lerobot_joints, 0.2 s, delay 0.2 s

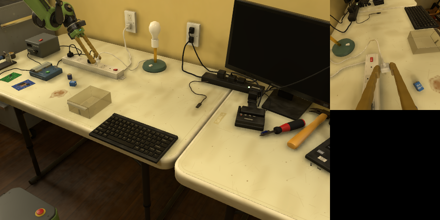R joints -5 41 145 -38 91 88, 738 -102 105, 1 -62 -79, -99 -9 6, 28. Torso joints 228. Camera -287 -1095 751, 71 42 -56, 51 -86 0
{"j1.pos": -4.6, "j2.pos": 40.7, "j3.pos": 144.9, "j4.pos": -38.1, "j5.pos": 91.5, "j6.pos": 88.0, "grip.pos": 30, "t1.pos": 228.3}

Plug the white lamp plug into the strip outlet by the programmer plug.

{"j1.pos": -10.5, "j2.pos": 49.5, "j3.pos": 147.0, "j4.pos": -56.1, "j5.pos": 98.1, "j6.pos": 96.6, "grip.pos": 1, "t1.pos": 228.3}
